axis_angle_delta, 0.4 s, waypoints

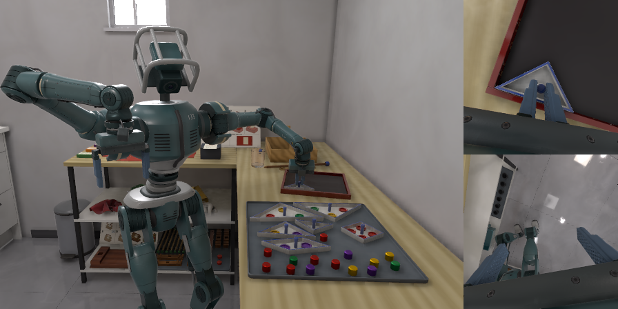R 382 -291 291, 0 0 -100, 0 -100 0, 110. L 218 576 53, -31 28 -91, 67 74 0, 13. Base. Camera 1216 -552 583, -78 57 -26, 59 81 1

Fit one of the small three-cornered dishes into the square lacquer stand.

right position: 0.0 0.0 0.0
left position: 0.1 -0.2 -0.5; rotation: -0.50 -0.64 -0.59 0.1; gripper: 0.0
base: 0.0 0.0 0.0
